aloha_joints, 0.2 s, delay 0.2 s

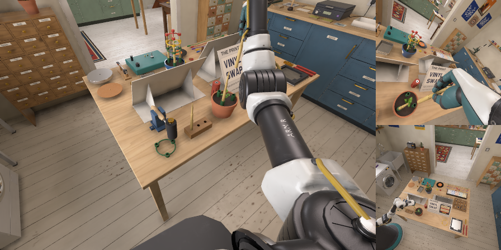R joints 77 32 60 10 -98 1, 588 -546 436, 4 -2 -100, 91 -42 5, 2, tips 16 39 124, 24 53 125, 6 58 125, -10 42 58, -22 41 53. Torso joints 371. Base. Head -27 47. Camera 75 -41 671, 59 -31 -74, -45 -89 1
[1.351, 0.560, 1.047, 0.174, -1.706, 0.021, 0.02, 0.016, 0.039, 0.124, 0.024, 0.053, 0.125, 0.006, 0.058, 0.125, -0.010, 0.042, 0.058, -0.022, 0.041, 0.053, 0.371, 0.000, 0.000, 0.000, -0.472, 0.815]

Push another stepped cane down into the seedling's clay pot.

[1.160, 0.606, 1.021, 0.175, -1.512, 0.146, 0.00, 0.015, 0.044, 0.122, 0.024, 0.053, 0.126, 0.006, 0.052, 0.122, -0.010, 0.042, 0.058, -0.021, 0.041, 0.053, 0.371, 0.000, 0.000, 0.000, -0.471, 0.815]
